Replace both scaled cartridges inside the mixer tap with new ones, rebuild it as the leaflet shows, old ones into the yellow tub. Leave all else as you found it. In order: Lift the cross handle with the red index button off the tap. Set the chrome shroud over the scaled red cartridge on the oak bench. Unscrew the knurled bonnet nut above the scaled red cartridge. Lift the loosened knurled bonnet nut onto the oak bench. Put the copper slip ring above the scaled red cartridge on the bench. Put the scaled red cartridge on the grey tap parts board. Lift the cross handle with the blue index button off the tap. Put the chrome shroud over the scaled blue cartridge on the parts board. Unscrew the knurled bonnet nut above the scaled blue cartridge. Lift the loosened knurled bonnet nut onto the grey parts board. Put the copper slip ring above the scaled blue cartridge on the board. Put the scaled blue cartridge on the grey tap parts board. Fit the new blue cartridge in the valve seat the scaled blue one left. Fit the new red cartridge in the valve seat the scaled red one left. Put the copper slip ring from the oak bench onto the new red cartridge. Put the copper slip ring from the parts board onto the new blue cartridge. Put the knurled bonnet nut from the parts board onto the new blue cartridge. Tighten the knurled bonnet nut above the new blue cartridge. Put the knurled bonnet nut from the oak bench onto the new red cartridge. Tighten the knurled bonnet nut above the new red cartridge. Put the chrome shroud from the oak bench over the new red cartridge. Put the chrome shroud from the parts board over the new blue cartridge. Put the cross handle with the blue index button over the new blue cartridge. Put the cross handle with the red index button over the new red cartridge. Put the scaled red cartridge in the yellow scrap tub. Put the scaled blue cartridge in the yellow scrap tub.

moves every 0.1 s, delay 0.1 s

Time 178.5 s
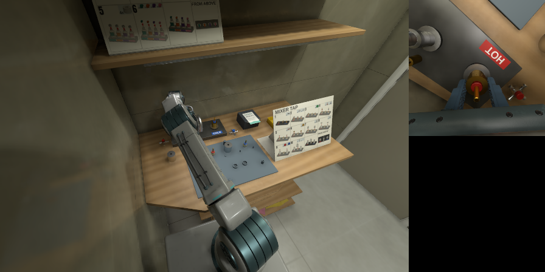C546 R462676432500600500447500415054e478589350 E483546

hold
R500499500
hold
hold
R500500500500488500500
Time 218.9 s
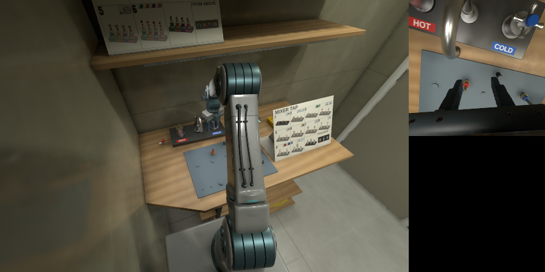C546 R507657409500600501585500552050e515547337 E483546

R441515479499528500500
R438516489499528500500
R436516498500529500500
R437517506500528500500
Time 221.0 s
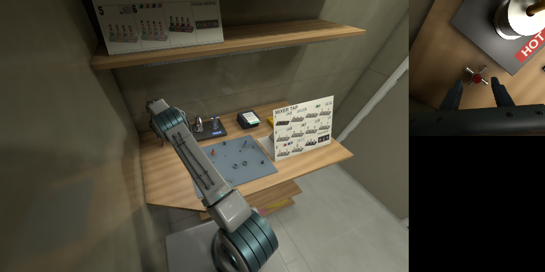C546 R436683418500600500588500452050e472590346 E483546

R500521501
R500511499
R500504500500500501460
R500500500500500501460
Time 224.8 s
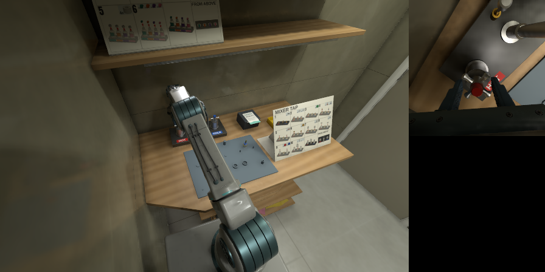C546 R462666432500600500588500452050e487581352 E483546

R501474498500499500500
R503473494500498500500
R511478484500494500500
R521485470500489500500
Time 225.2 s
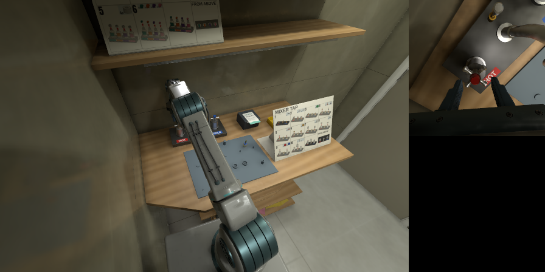C546 R464657429500600500589500455050e488573348 E483546

R532493459500484500484
R540502454500480500500
R546510456500478500500
R549515459499476500500
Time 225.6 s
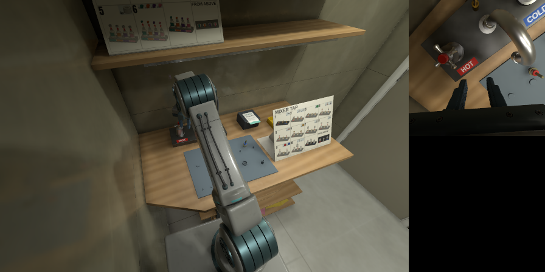C546 R478657412500600501598501479034e497554338 E483546

R551519464499476499500
R552522468500476499500
R552524473500478500500
R552524478500480500500
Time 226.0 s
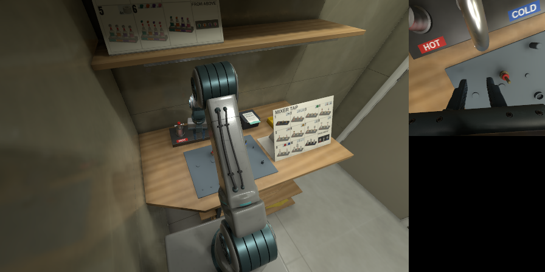C546 R499665399500600501599500512034e509547335 E483546

R545521485499485500500
R533515491499490500500
R519509495500495500500
hold
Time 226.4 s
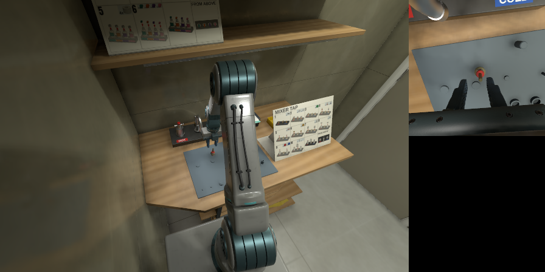C546 R513672394499600500596501527034e517547337 E483546

hold
hold
hold
R500511500
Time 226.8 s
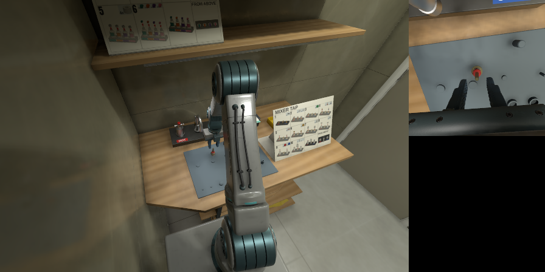C546 R513672394500600500596500528034e517547337 E483546

R500522500
R500526500
R500519501500499500500
R500510500
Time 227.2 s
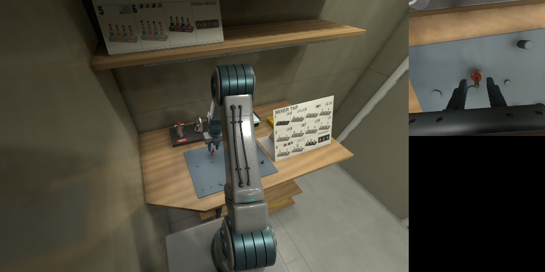C546 R513681394500600500596500528034e517551341 E483546

R500504500500500500466
hold
hold
hold
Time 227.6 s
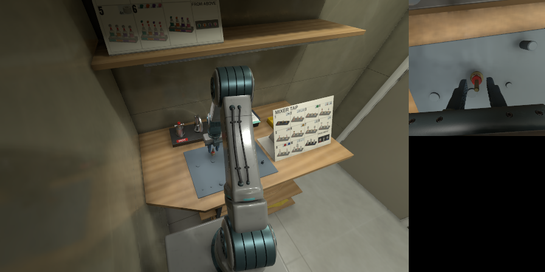C546 R513682394500600500596500528034e517552342 E483546

hold
hold
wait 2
R500498500
R500489500
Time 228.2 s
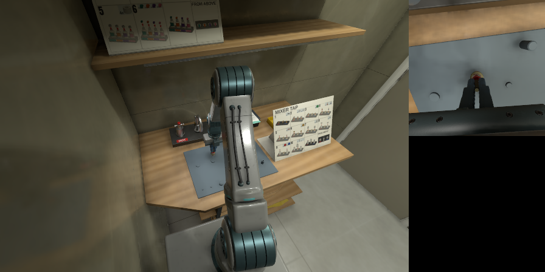C546 R513682394500600500596500528007e517552342 E483546

R500479500
R499474499
R496474496
R486474487
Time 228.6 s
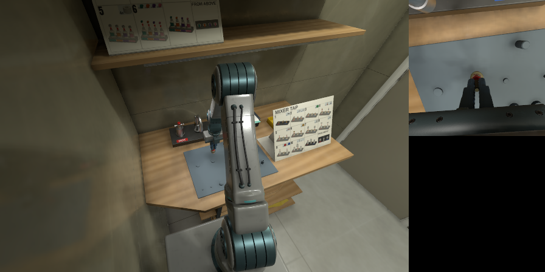C546 R512673394500600500596500528007e517547337 E483546

R475471477
R465467468
R460463463
R458461461
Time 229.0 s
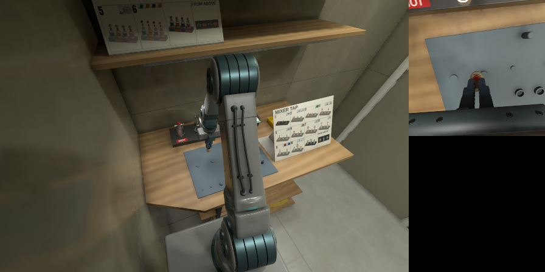C546 R502662385500600501596500528007e512537323 E483546

R458461460
R458461460
R458461461
R459461462
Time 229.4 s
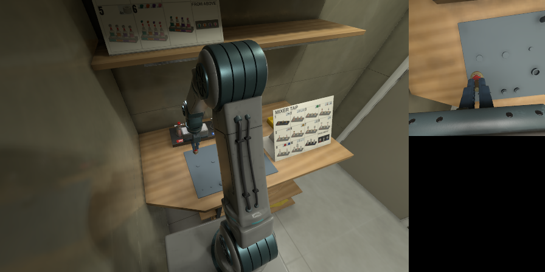C546 R485646369500600501596500528007e510528305 E483546

R462464464
R471472472
R480481481
R490490491
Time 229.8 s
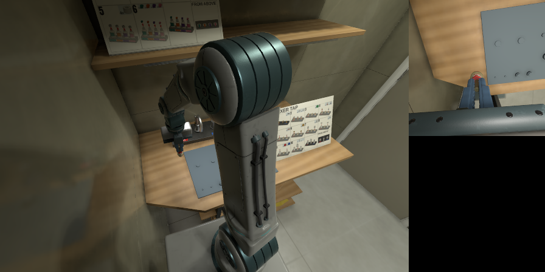C546 R472633356500600501596500528007e511524295 E483546

hold
hold
hold
R500500500
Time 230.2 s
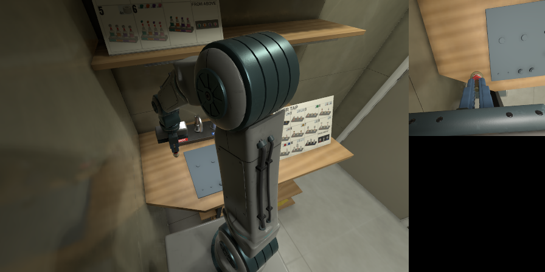C546 R470631355500600500596500528007e511524294 E483546

E499500
E489501
E470502
E443504
E415505
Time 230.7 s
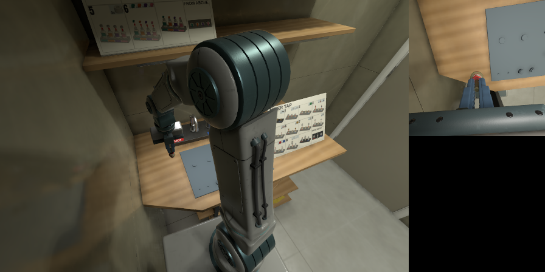C546 R459631351500600500593500536007e505524295 E478546

E388507
E364509
E343510
E328511
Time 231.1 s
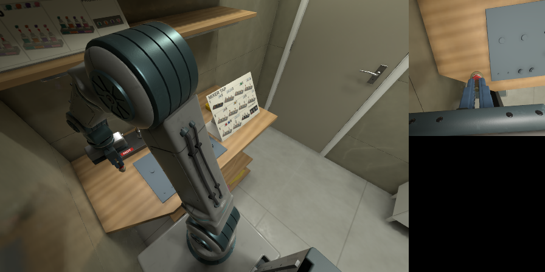C548 R405631317500600500564500577007e473523289 E449548

E317512
E313513
E314513
E320512
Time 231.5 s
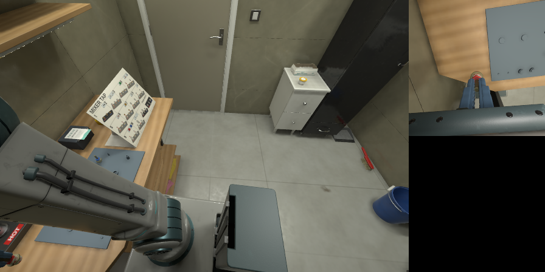C551 R370630229500600500495500600007e438522255 E406551

E332511
E349510
E371508
E397507
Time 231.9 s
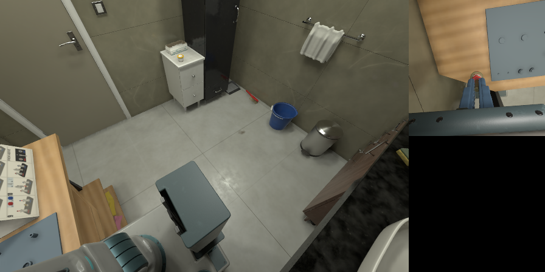C553 R396629151500600500435500576007e435521213 E369553

E426505
E456503
hold
hold
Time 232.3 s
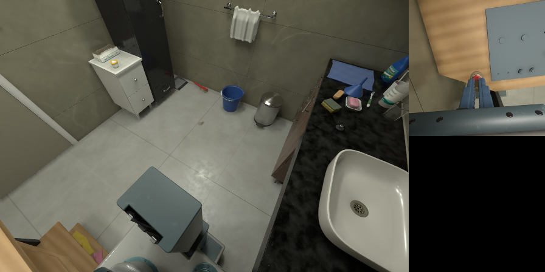C554 R419628128500600500418500557007e441521198 E354554

hold
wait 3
E501500
E509499
E525498
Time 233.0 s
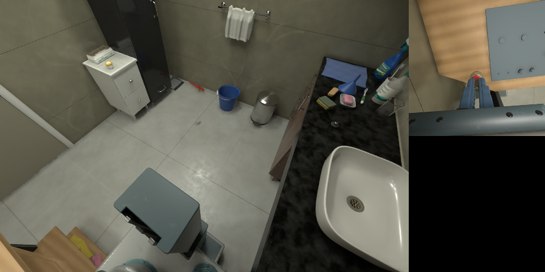C554 R420628127500600500418500557007e441521198 E354554

E548497
E573496
E597495
E620493
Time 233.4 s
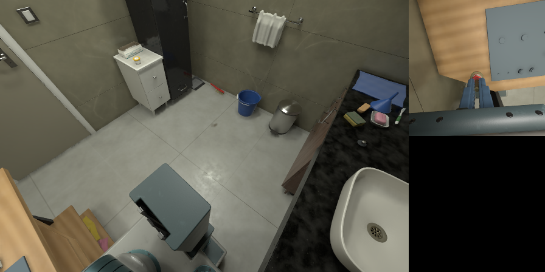C554 R398629149500600500434500575007e435521212 E368554

E640492
E658491
E673490
E684489
